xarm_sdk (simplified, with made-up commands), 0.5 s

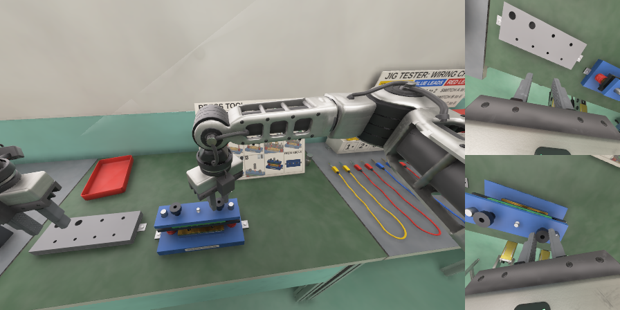R 368 0 136, 0 0 -100, 53 -85 0, 25. L 331 353 157, 0 0 -100, 19 -98 0, 39. Base. Camera 125 -9 476, 78 -8 -62, -10 -99 0
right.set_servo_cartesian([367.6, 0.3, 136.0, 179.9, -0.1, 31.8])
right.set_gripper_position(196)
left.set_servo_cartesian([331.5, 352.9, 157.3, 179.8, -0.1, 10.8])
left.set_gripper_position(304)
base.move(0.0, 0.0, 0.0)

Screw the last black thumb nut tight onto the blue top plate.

right.set_servo_cartesian([367.7, 0.3, 136.1, 179.9, -0.1, -32.4])
right.set_gripper_position(134)
base.move(-0.2, 0.0, 0.0)
